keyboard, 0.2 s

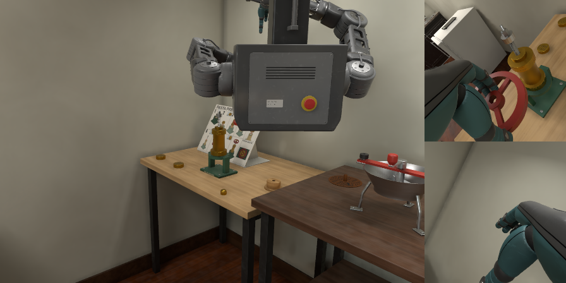R 229 -130 1642, 0 85 52, 20 -51 84, 96, tips 15 -12 123, 21 106 124, 4 106 125, -13 107 122. L 175 298 1533, 1 100 -1, 96 -1 28, 67, tips 16 -7 125, 24 -88 126, 7 -89 125, -10 -43 56. Base. Camera 564, 0 25 97, 100 0 0

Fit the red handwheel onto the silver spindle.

L> a12 r35 w6 q8 x15
